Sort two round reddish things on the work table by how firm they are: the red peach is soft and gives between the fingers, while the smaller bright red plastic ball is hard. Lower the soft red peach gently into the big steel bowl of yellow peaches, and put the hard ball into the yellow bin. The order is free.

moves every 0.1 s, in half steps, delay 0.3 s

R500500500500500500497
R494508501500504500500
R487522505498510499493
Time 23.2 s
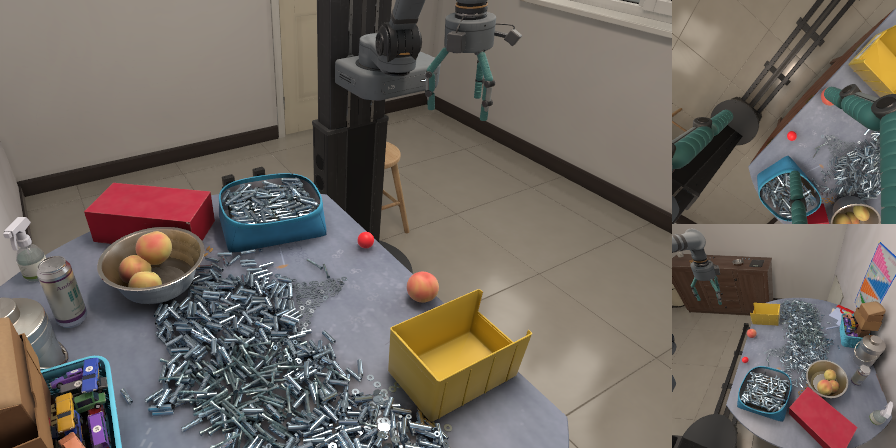C534 R570610528507600500539497408128e550534585

R474542509497516498500
R462560513495522497491
R453574516495528497500
R449582518495532497489
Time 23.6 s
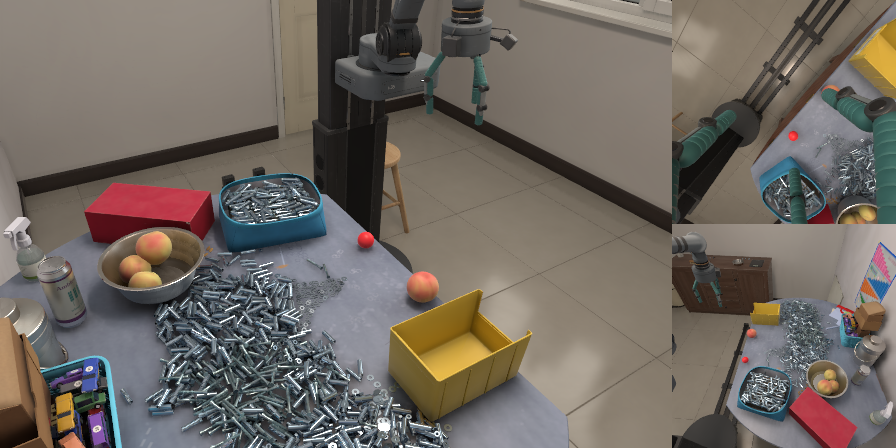C534 R567615528508600498533496406120e549533587

R448586520494532498500
R448584520494532498488
R450584519492532497500
R450586519492534497489
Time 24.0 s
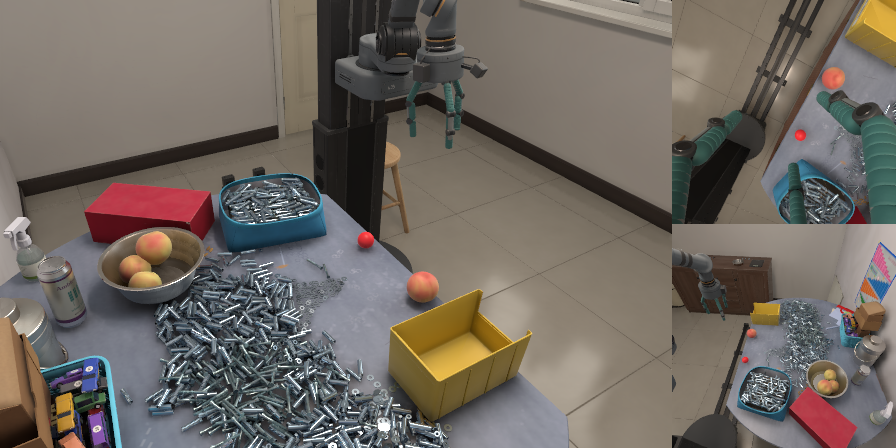C534 R557632532510599493510492401105e545531590

R454578517490532500500
R460572516486530507491
R465564515481528514500
R468558515480526515492
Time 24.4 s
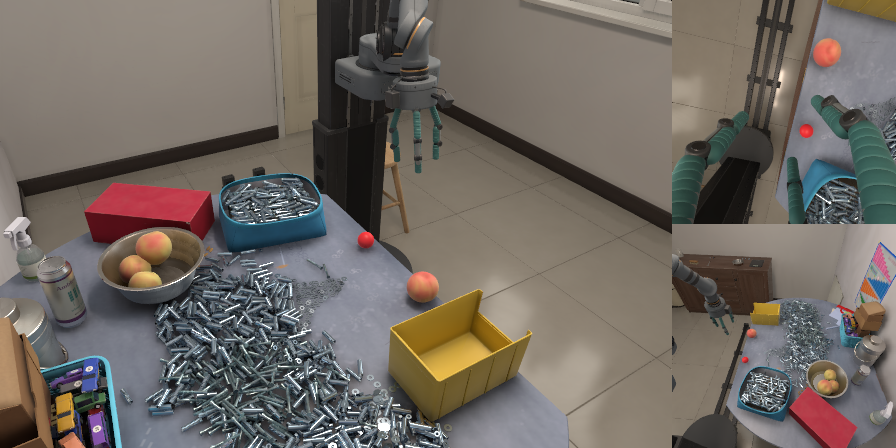C534 R546651537509598485485486402091e541533586

R474546509483520515500
R482532505489512509500e530522481
R491522506493508507500e529520496
R494520508494506505500e518522498
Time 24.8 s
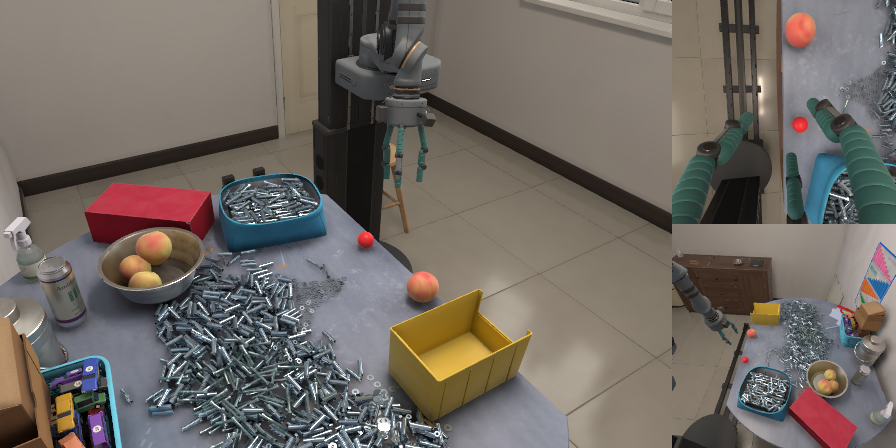C534 R539663540496596471469471409080e542536579

R491520506494506505500e512520493
R487518501494508505500e510520490
R487524505493510507494e511526488
R481548514489514509500e506556470
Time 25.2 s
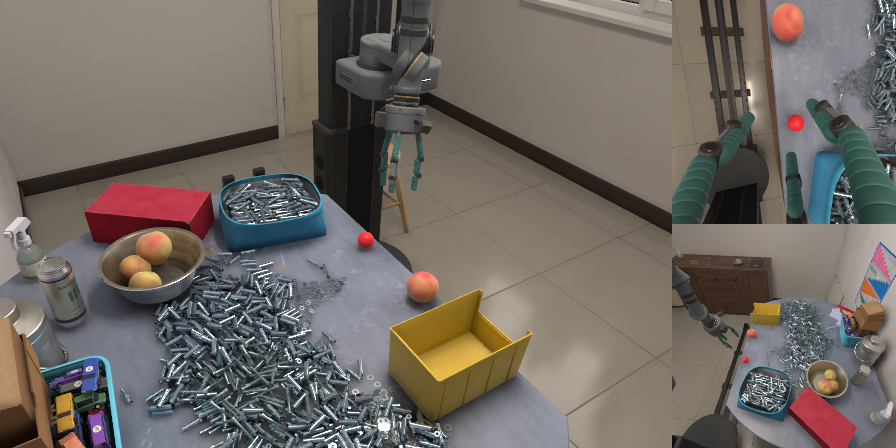C534 R538668541491594467465466413080e546541578

R470574519484520513489
R468580519482524516500e509608472
R473570515482524516500e523604501
R483550515483522515500
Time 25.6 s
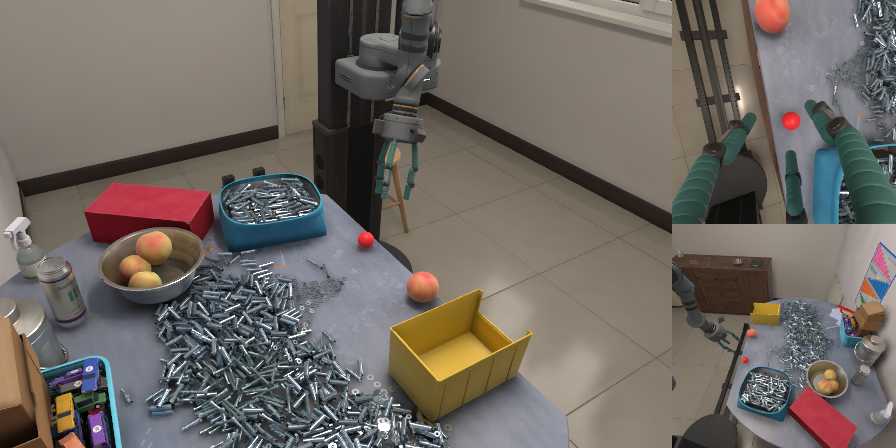C534 R533678544481590460458456421068e546553571

R489534509484520513497e535564512
R492522502489516509500e534544514
R497514501493510507500
hold
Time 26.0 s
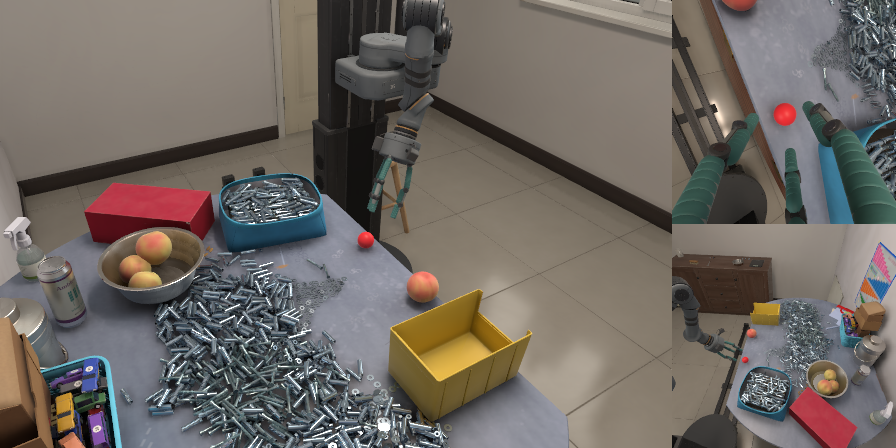C534 R528690546466582453451442435066e551571572

R501502498499502502500
hold
hold
R495512494
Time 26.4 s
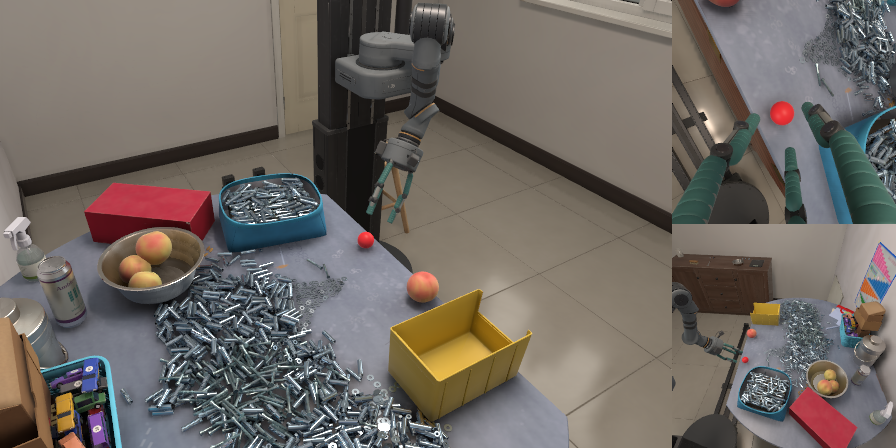C534 R528692546461579452450438439066e555575573

R488528489
R481542485
R479550481500500500496
R482546480
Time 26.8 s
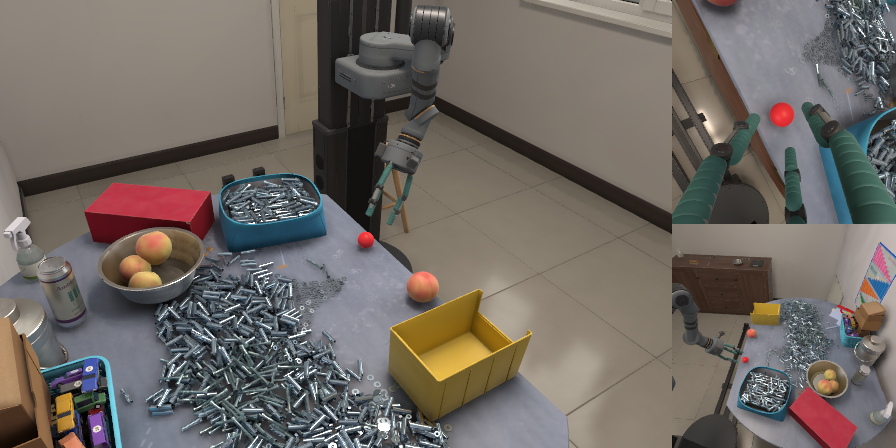C534 R527695545461579452450438439066e554578571

R485536483500500500493
R486526485
R489522488
R493512493
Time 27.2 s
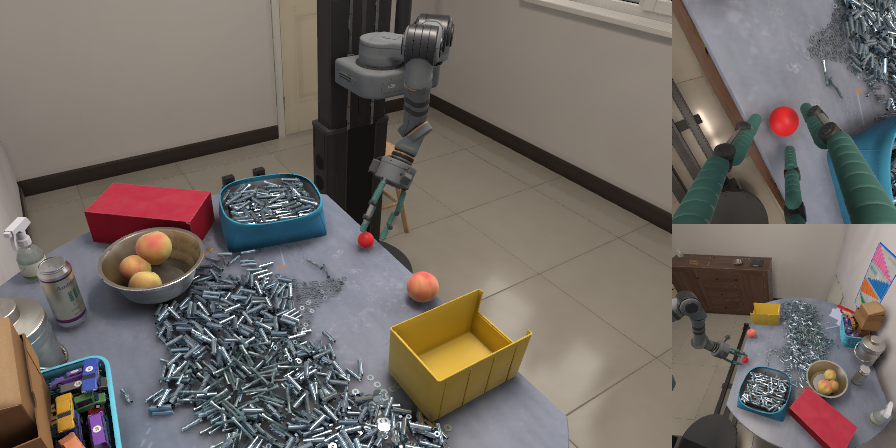C534 R523704541460579453450438439058e550588568

hold
hold
R502500501500500500485
hold
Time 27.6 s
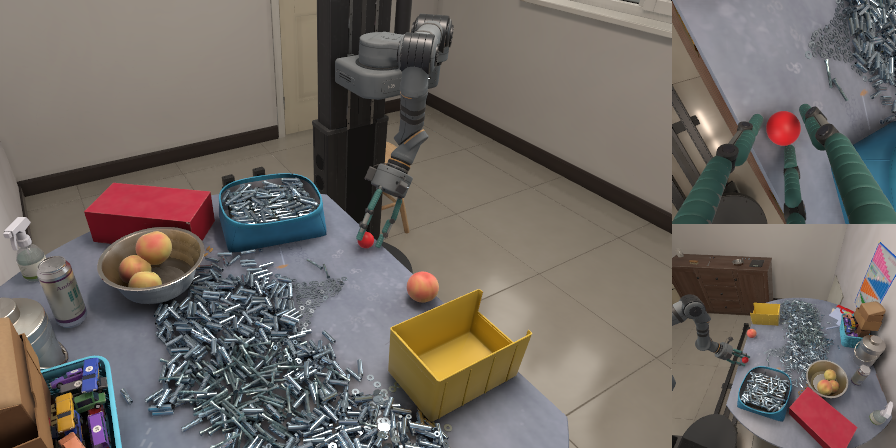C534 R521707539461579453450438439058e548591567

hold
R500500500
hold
hold
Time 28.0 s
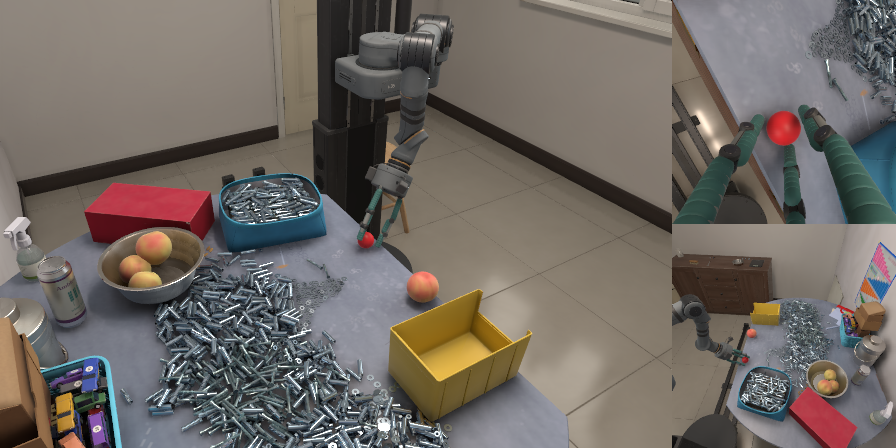C534 R521707539461579453450438439047e548591567

R500498500
R500486500
R501470498
R503448492
R506432485
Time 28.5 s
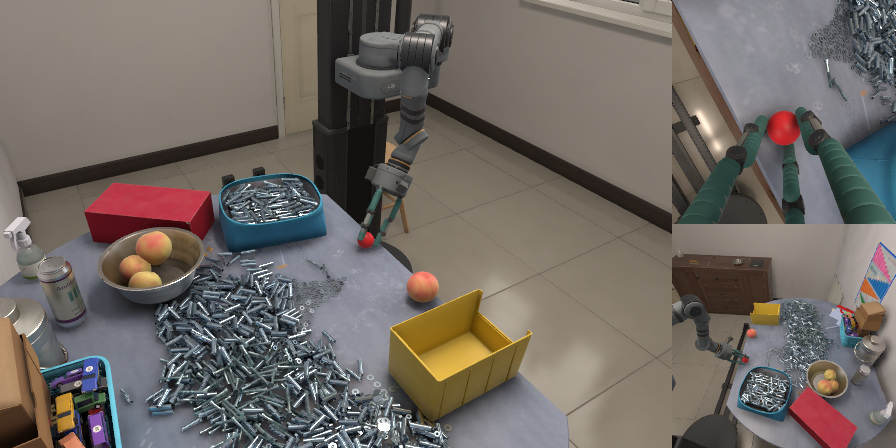C534 R521706539461579453450438439045e548589567

R509422477
R509420472
R508430474
R507442478500500500500
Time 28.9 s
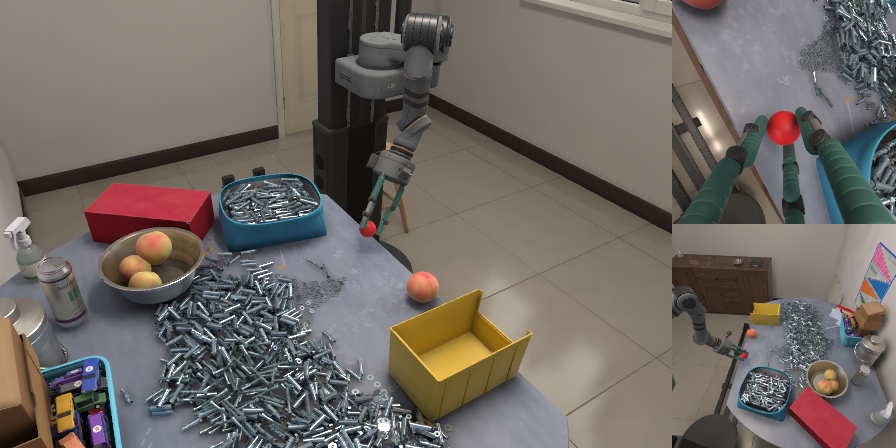C534 R522692536461579452450438439045e551575569

R506458485
R505472489
R502486494
hold
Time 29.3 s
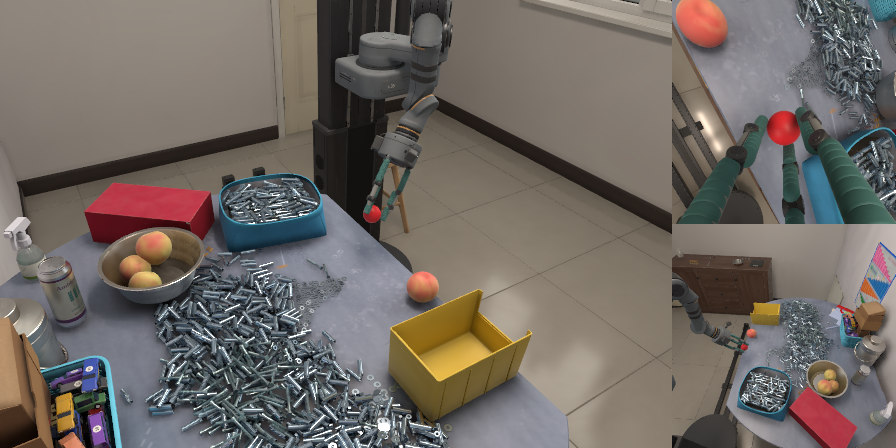C534 R524679532461579453450438439045e555562573

hold
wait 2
B503500500
B512500500
B525500500
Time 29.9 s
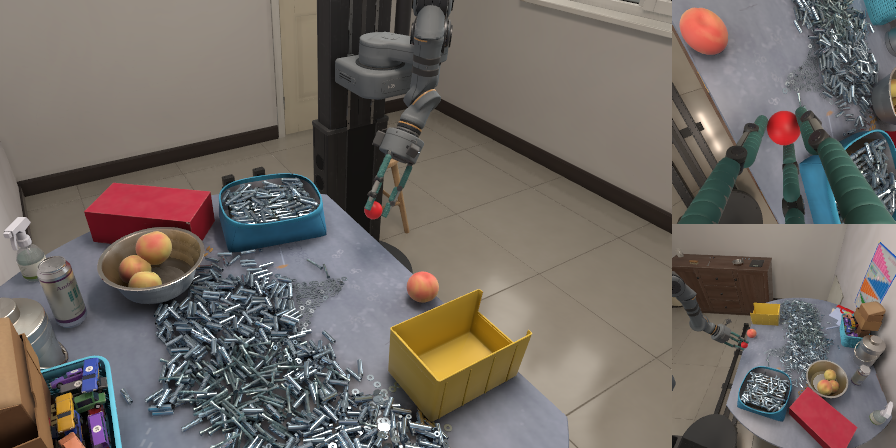C534 R524677531461579453450438439045e555561574

B538499500
B548499499
B556500499
B561500500
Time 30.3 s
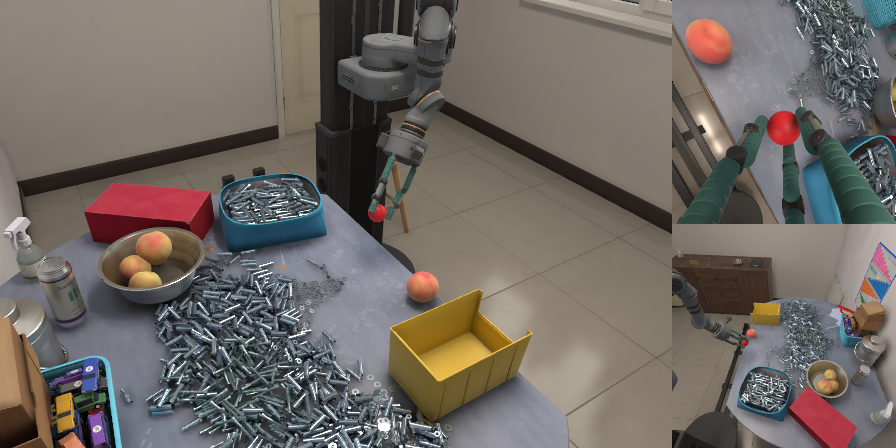C534 R529677523461579452450438439045e560561565

B562499500
B562499499
B558500499
B552500500
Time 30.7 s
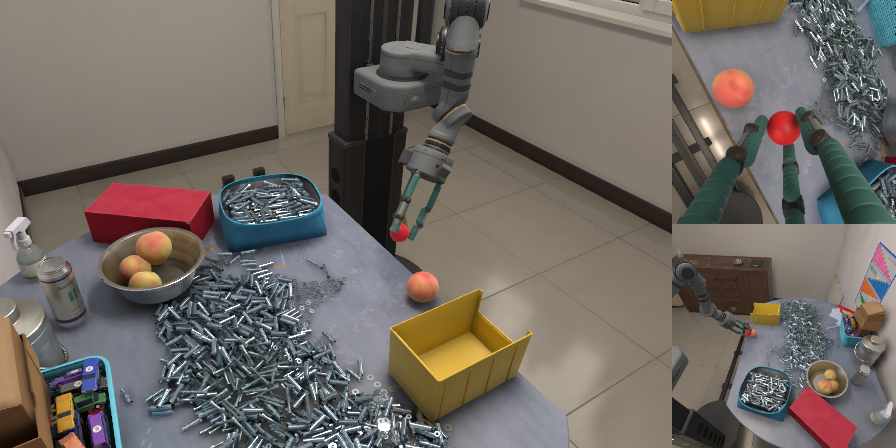C534 R542677500461579452450438439045e573561543

B543499500
B532499500
B519500500
hold
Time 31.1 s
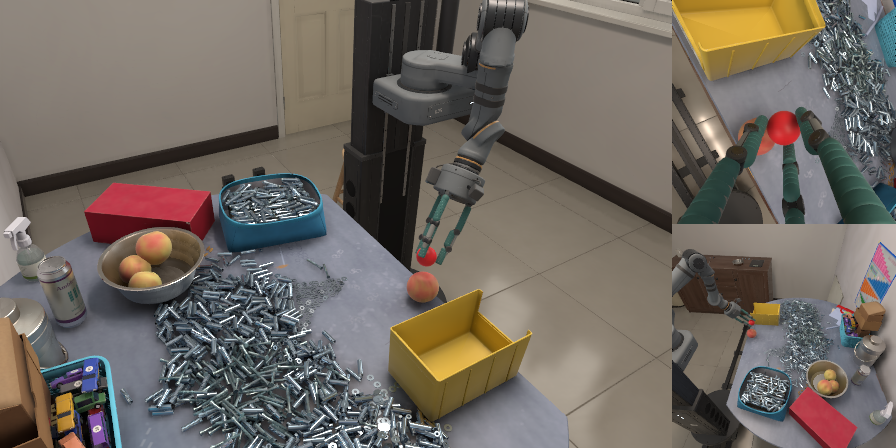C534 R554678480460579453450438439045e584561523

hold
hold
hold
hold
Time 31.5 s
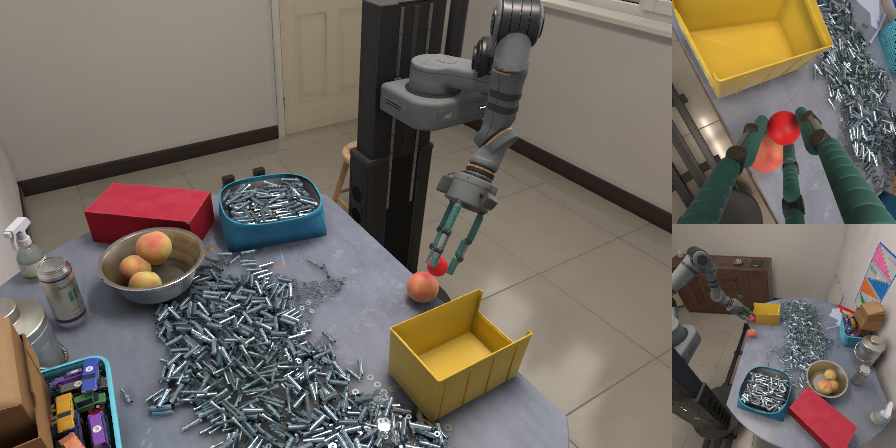C534 R556677476460579453450438439045e587561518

hold
hold
R501498498
R507492486
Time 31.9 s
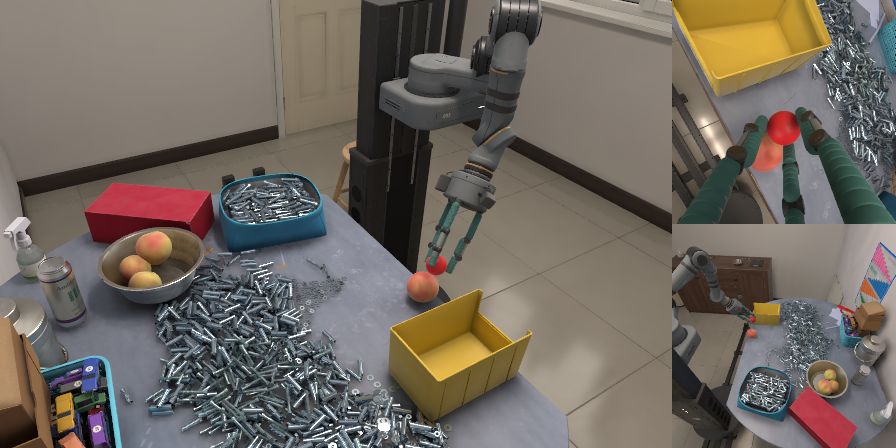C534 R556677476461579453450438439045e587561519

R515482471
R525472449
R534466429499500502500
R541472414
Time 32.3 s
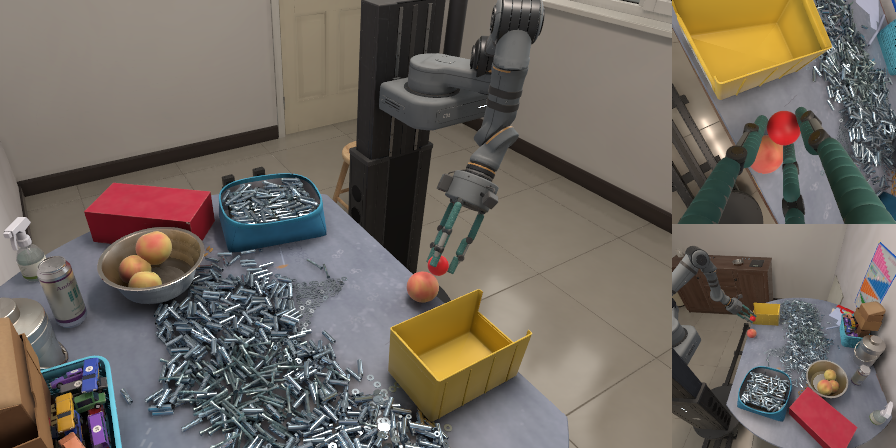C534 R557675473461579453450438439045e589559519

R546482408497500501500
R545498405
R539516408
R522544418
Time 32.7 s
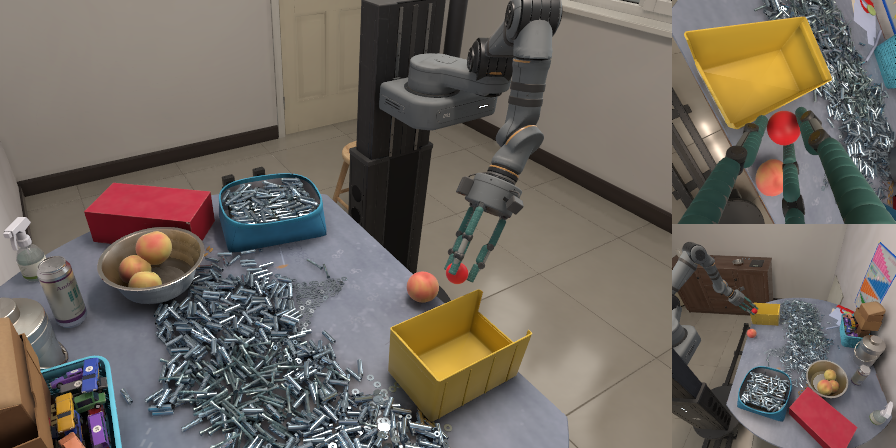C534 R566670456460578452450438440045e596558514

R504568427
R486584442
R476588457
R474586468
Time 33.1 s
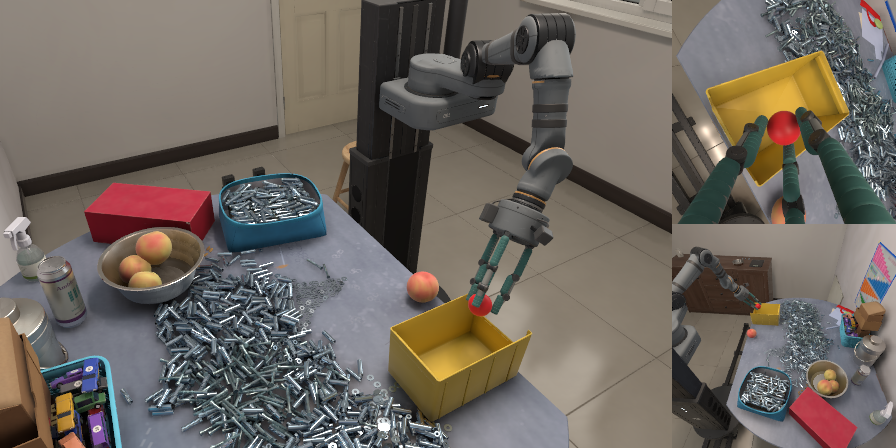C534 R571679437459578453450437440045e598571503

R475578473
R480562479
R484548484
R489534488
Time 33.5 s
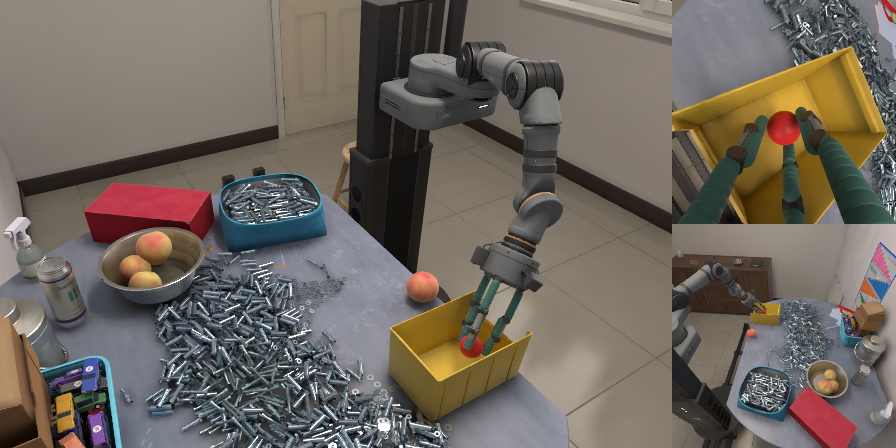C534 R567697429459578452450437440045e594589496

R491526492498500499512
R496514495
hold
hold
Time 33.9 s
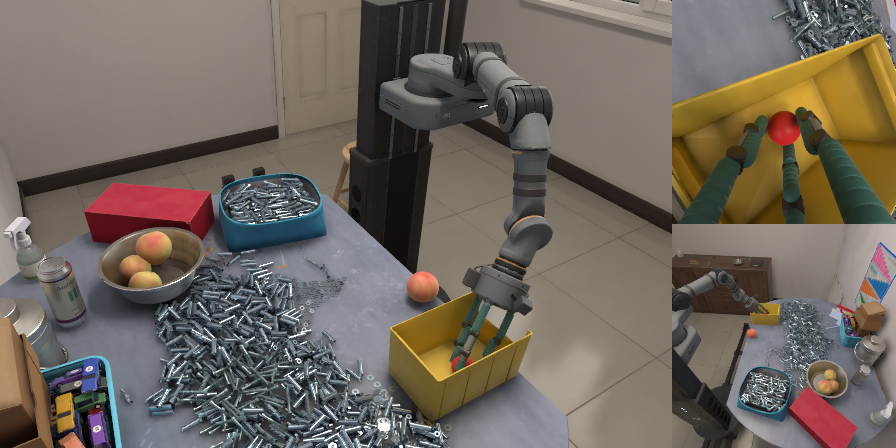C534 R564705426460578452450437440046e592598494

R499500502
hold
hold
hold
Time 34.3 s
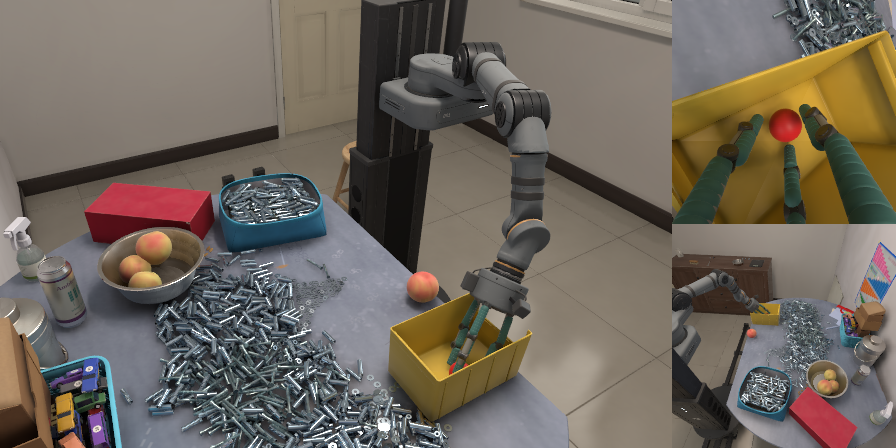C534 R564706426460578452450437441057e591599494

R507484507
R513464516
R522440525
R525420531502500501507
R523404530
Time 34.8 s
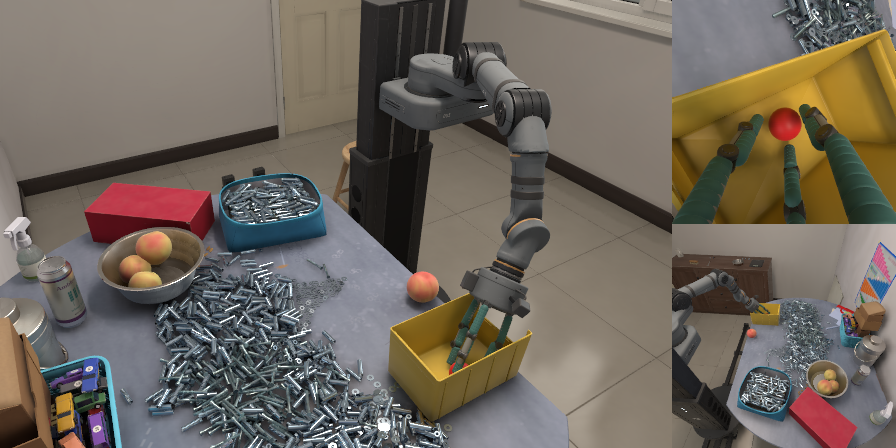C534 R565703427460578451450437440057e593594495

R519400530500500500512
R514402536
R508412549501502503506
R499434572
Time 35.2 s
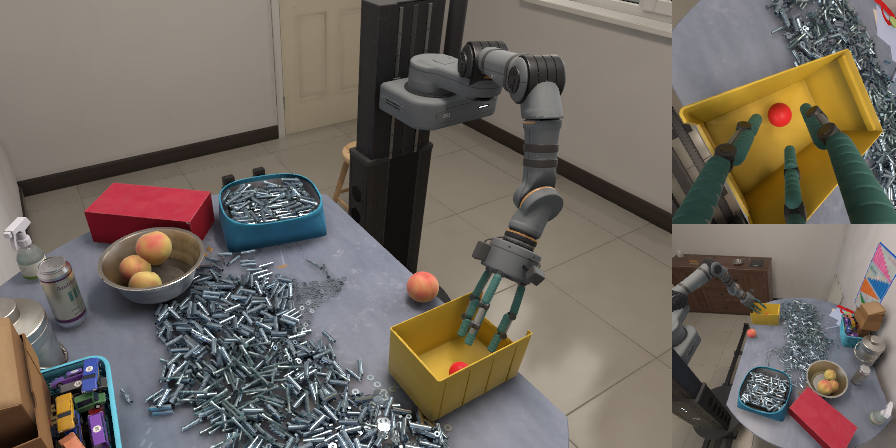C534 R570685433460578451451437440067e597574502

R489460591502502501508
R479484602
R474502608501502503507
R474512608
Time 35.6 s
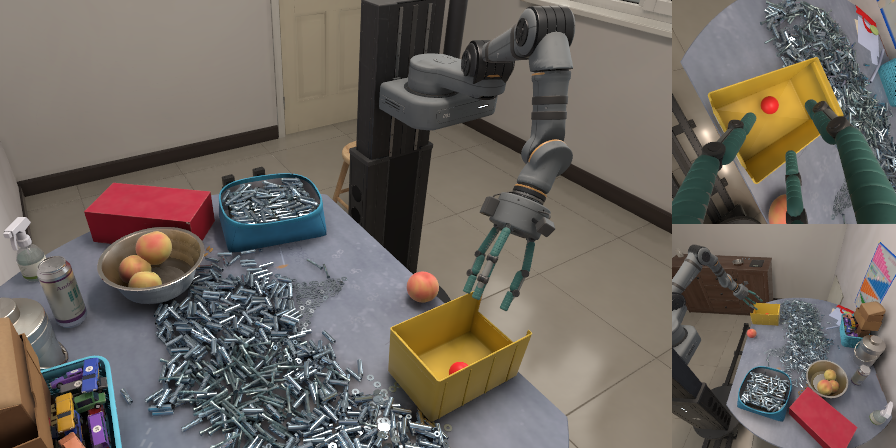C534 R571668446460577450451436441077e599558513

R474516608502500501508
R472526605
R471538599502502501506
R476558585
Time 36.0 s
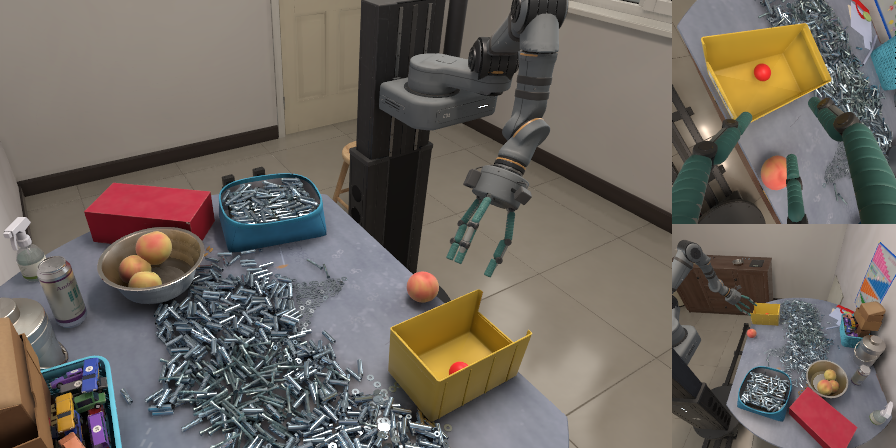C534 R566668469460577450451436441087e596554523

R479574570
R481580545500500500500
R487576523
R493558507
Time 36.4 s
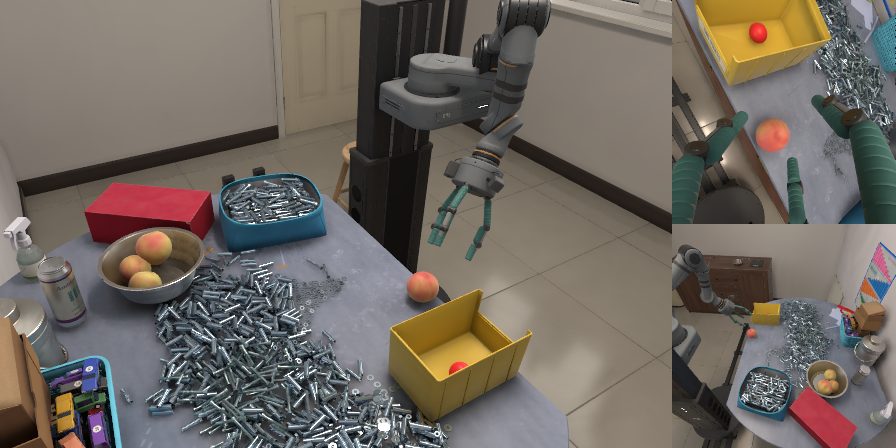C534 R561678489460577450451436441096e589565523

R496540502502500501500
R497520501
Re503506509
hold
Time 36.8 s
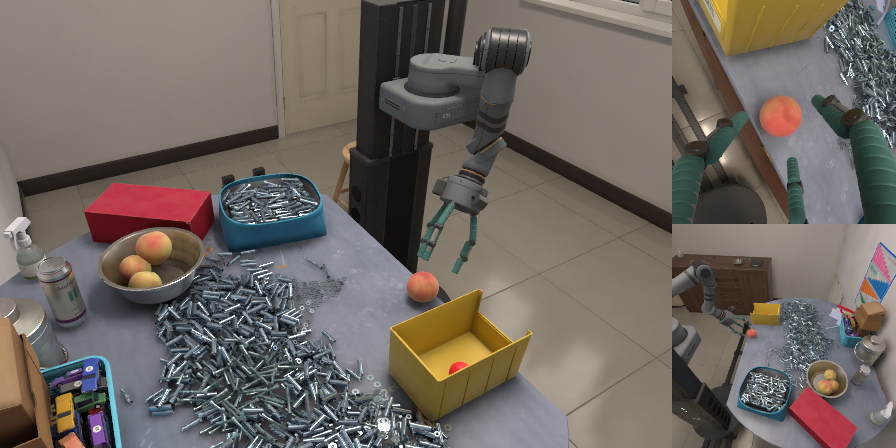C534 R558693494460577450451436441096e585579520

hold
R496508492
R490520486500500500495
R483532479
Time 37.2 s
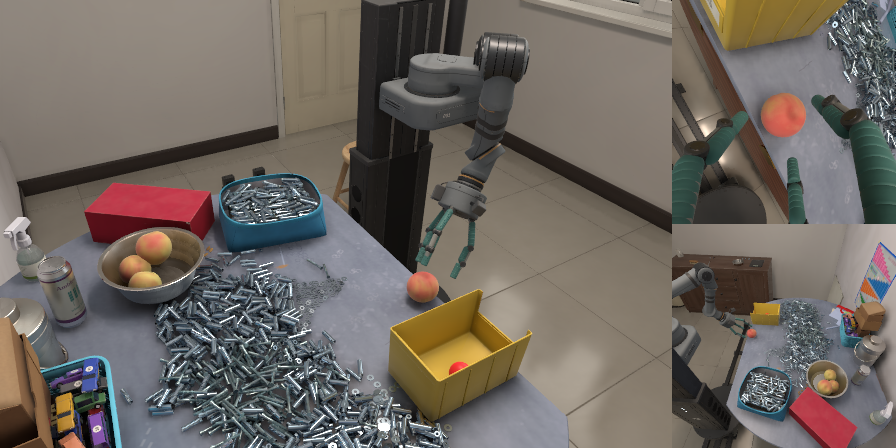C534 R558694494459577450451436441096e585580520

R478538475500500500493
R480536479
R484530482
R489522485
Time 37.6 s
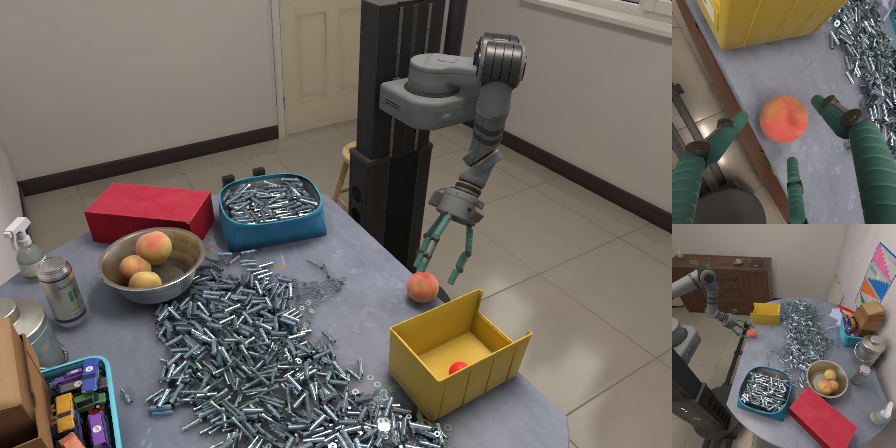C534 R555699490459577450452436441089e582586517

R491516489
R495510494
hold
R500500500
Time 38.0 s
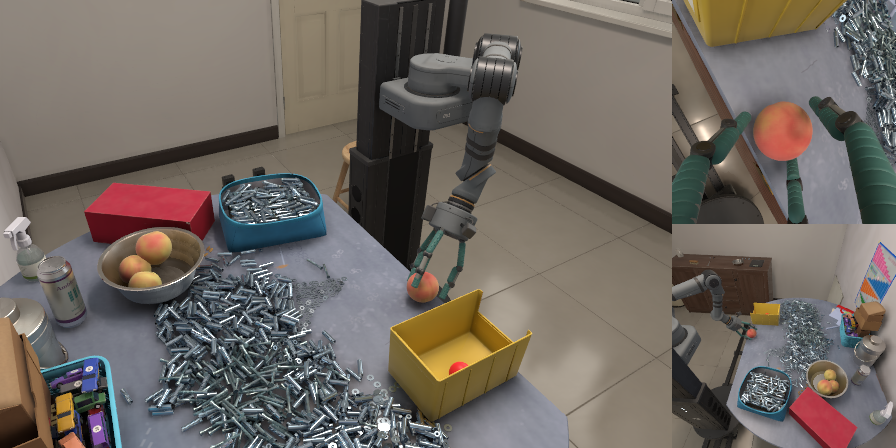C534 R552705486459577450452436441089e579591515

R500498500500500500481
hold
hold
hold
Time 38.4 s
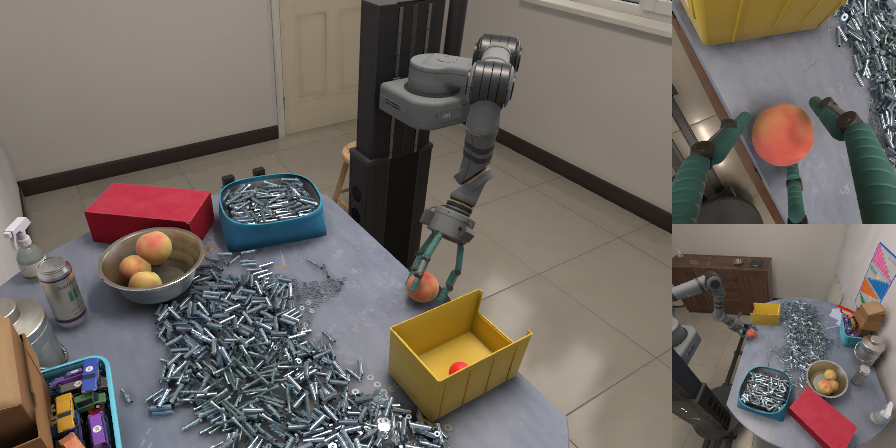C534 R551706486459577450451436441089e579591515

hold
hold
hold
hold
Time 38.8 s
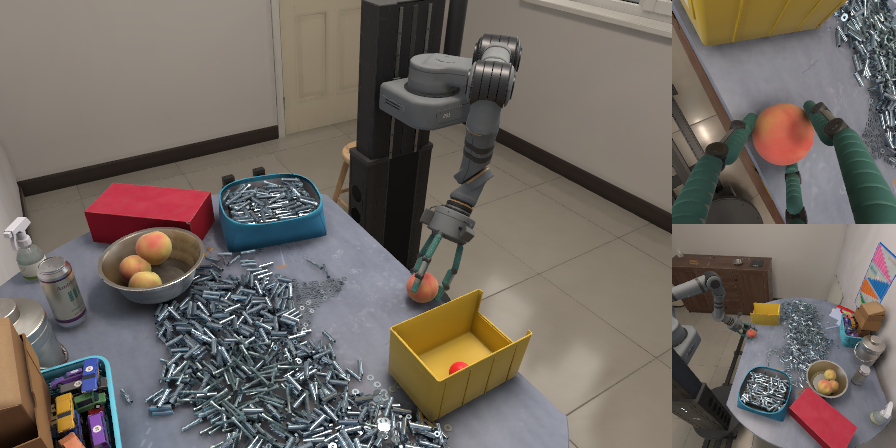C534 R551706486459577450451436441071e579591515

R498484499
R495468494
R480458479500494500500
R463456465500490500500
R447454450501486498500
R440452439501482498500
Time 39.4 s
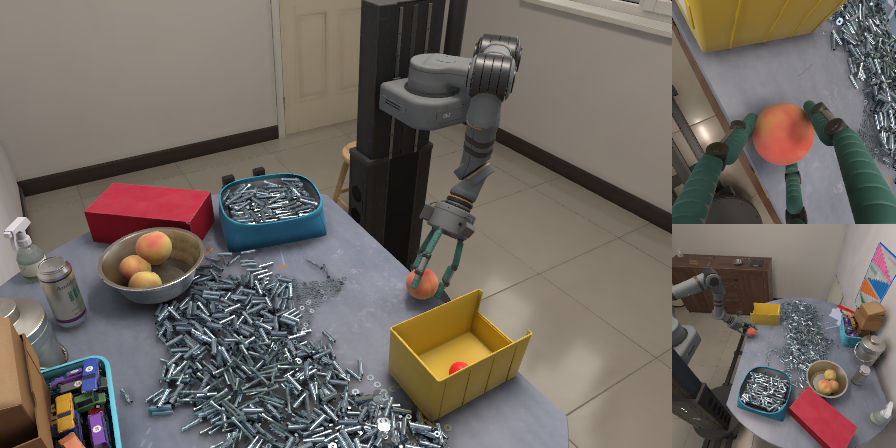C534 R550701484460577450453436440071e577585515

R436454437501480498500
R435454439501480498500
R435454439501482498500
R435454436501484498500
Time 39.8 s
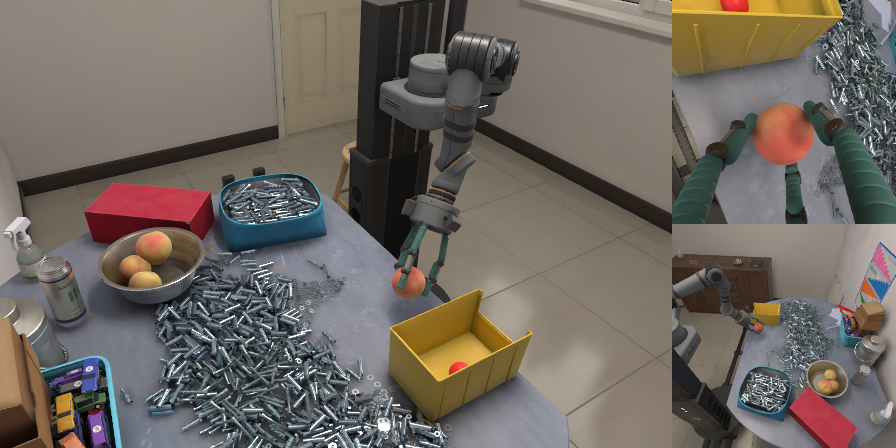C534 R537691472467578446460437433071e564574515

R436456437501486498500
R435456439500488500500
R437456440500490500500
R440456439498490499500
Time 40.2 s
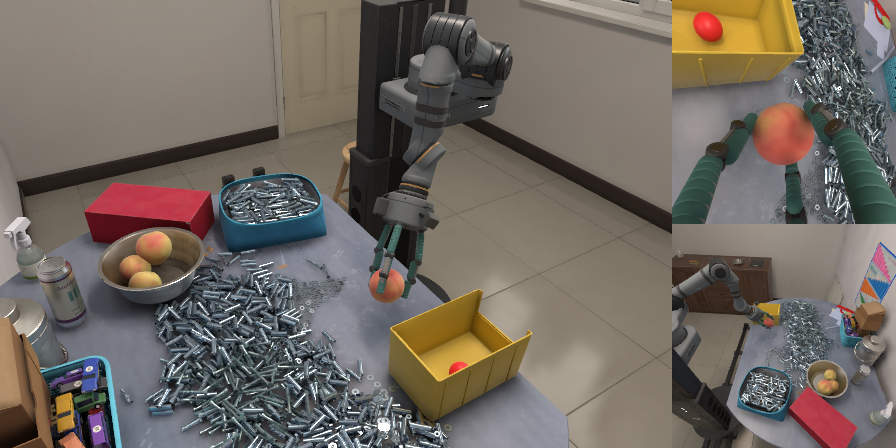C534 R523681458475579444468439428071e552566514

R447462447498488499500
R453468456500490500500
R465476469500492500500
R479484478498494499500
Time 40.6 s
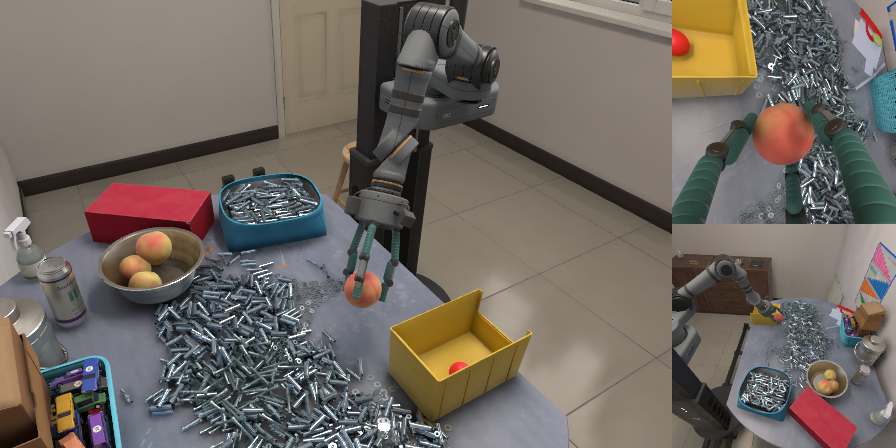C534 R510672445479580443473440425071e542562511

R491492489498496499500
hold
hold
hold
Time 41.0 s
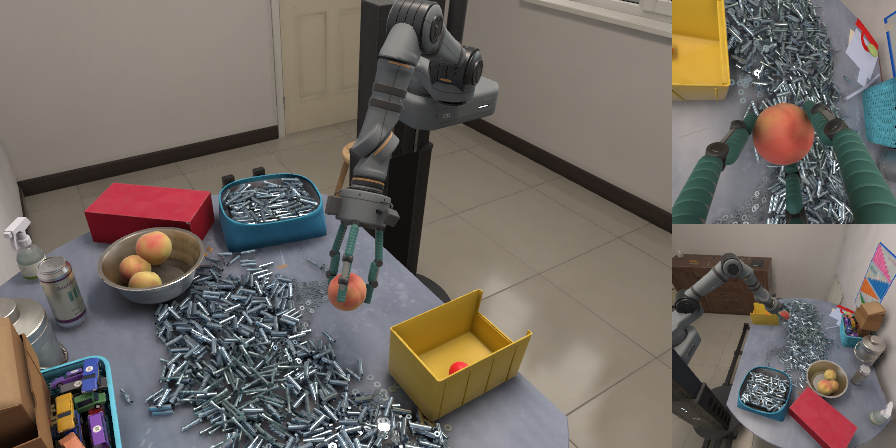C534 R504669440482580443476440424071e536560509

hold
B500500494
B501500483
B503500470
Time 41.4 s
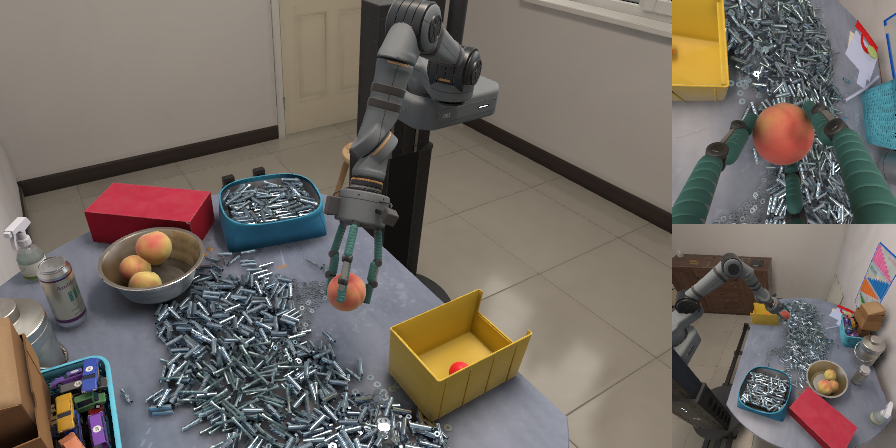C534 R504669440482580443476440424071e536560509

B505500459
B506501450
R500498500 B506501440
B507500433
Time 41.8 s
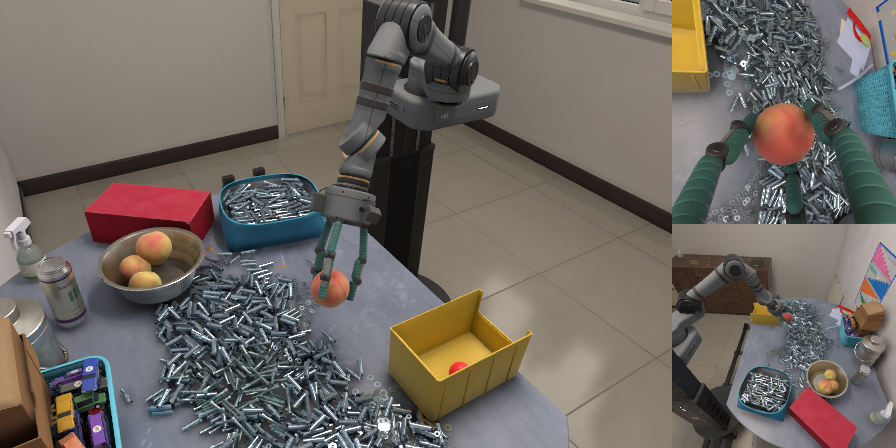C534 R491669444478580444470440426071e528560510

B508501427
B508502424
B508502423
B508503424
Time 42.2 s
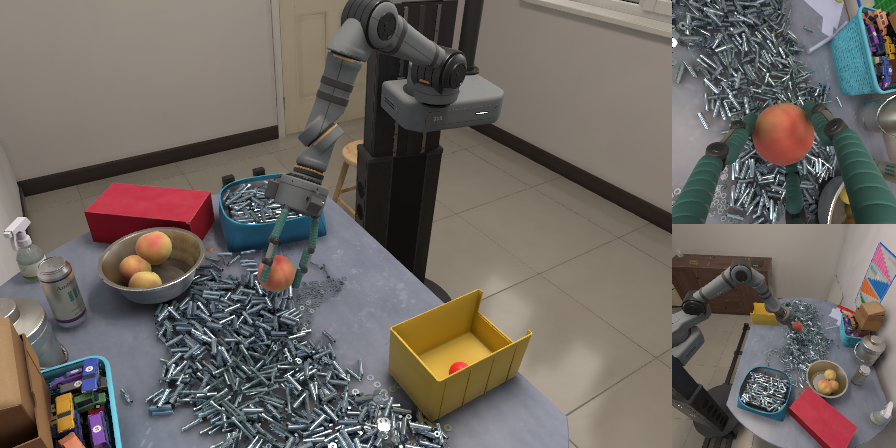C534 R460669458467580450456440433071e510560516

B507504427
B507503430
B506503436
B505503445
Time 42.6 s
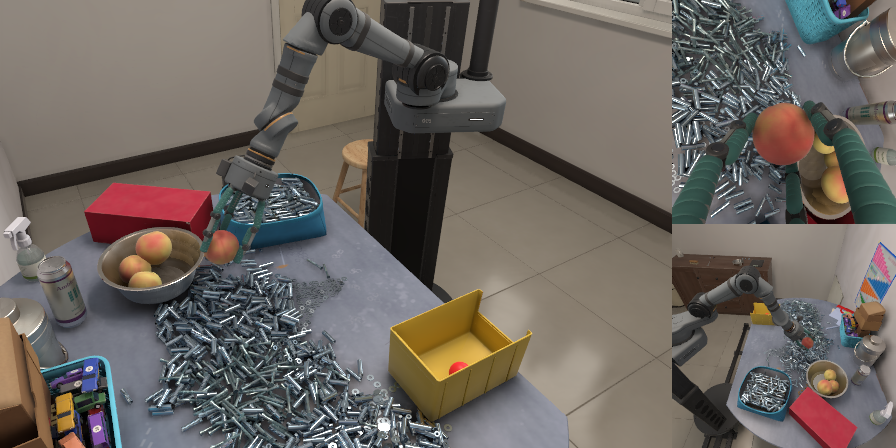C534 R431669482457580459442440445071e492560527

B504502455
B503502466
B502502477
B501501489
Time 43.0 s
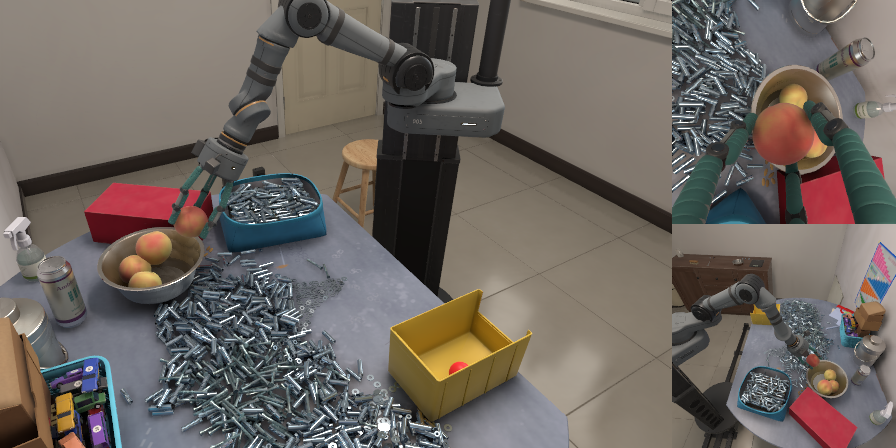C534 R412669504450580466433440456071e480560538

hold
hold
hold
hold
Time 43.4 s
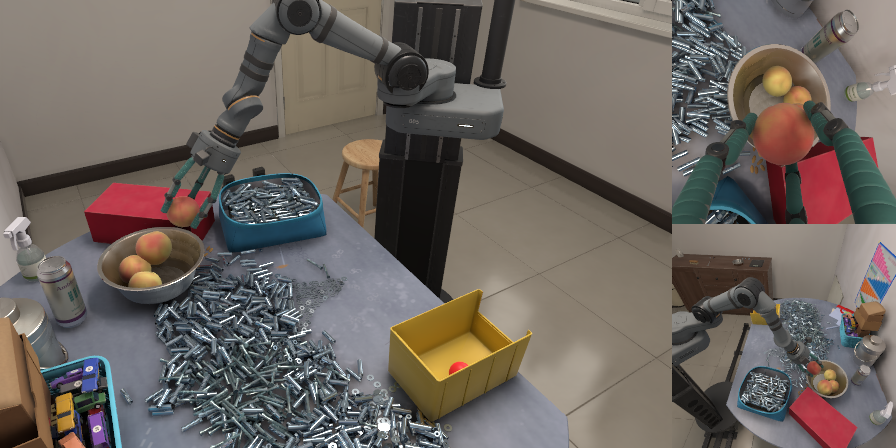C534 R408669510449580469432440459071e478560541

R501504496499504497500
R500512490500510493500
R497522486501518488500
R496530481501522484500
R495538475501526481500
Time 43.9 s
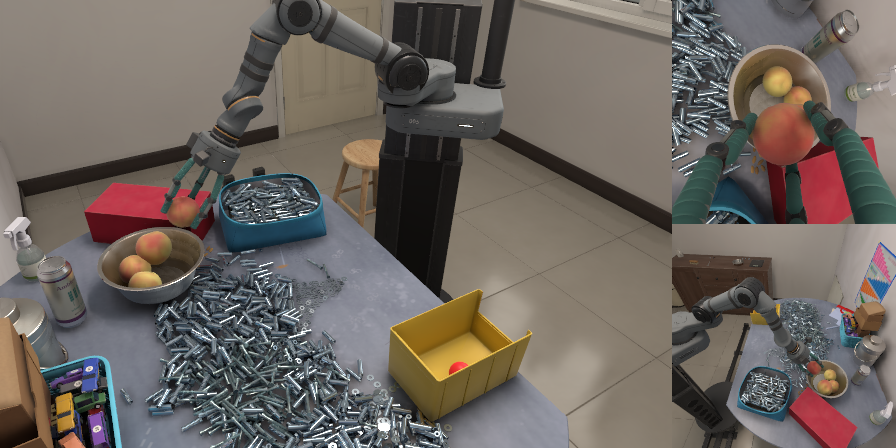C534 R409670509449581470430441460071e477561540

R492544473501528481500
R492544473501528481500
R495542472501528481500
R497538476501528481500
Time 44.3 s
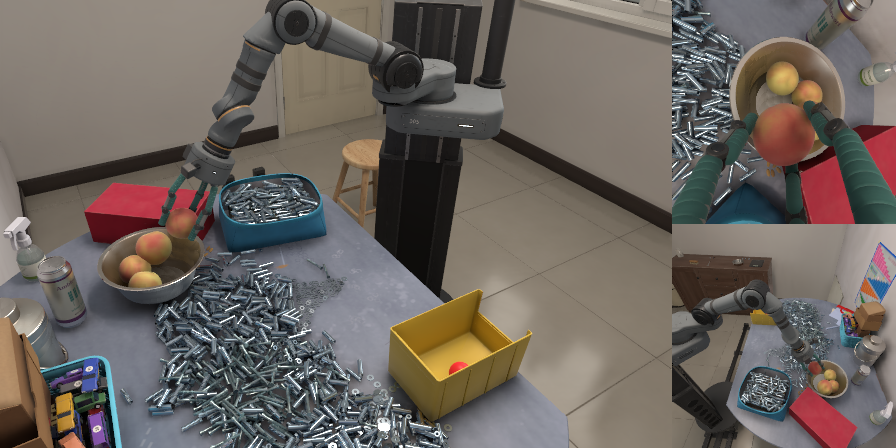C534 R407677505455587479417451474071e472567534

R499536477501526481500
R495540479500518486500
R490544486498510492500
R488538492
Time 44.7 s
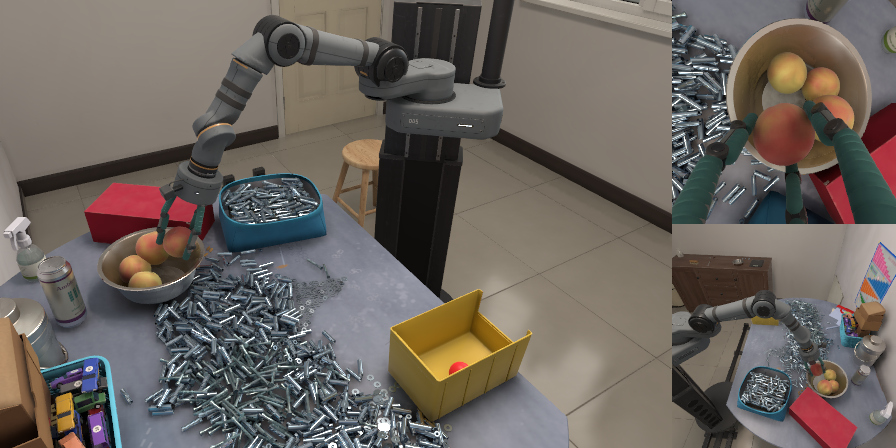C534 R406687500466593490407465493071e468580530

R488530497499502502500
R491524496
R492522497
R492520497
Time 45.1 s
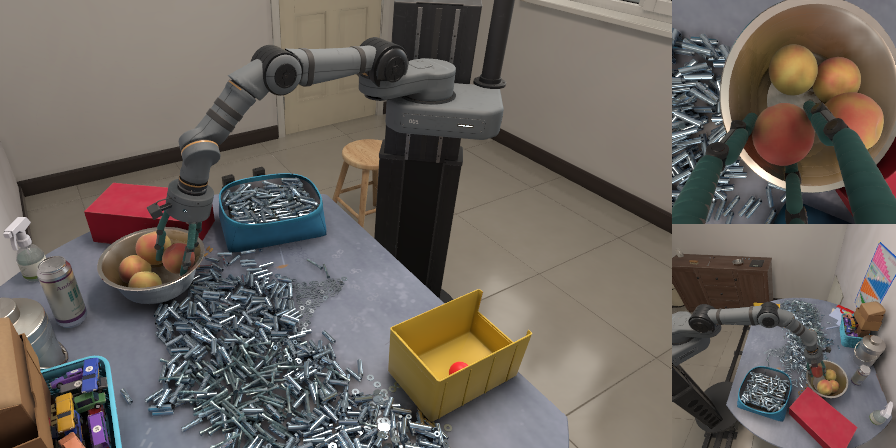C534 R404696497471595492404471500071e467592529

R494520498
hold
R500508500
hold
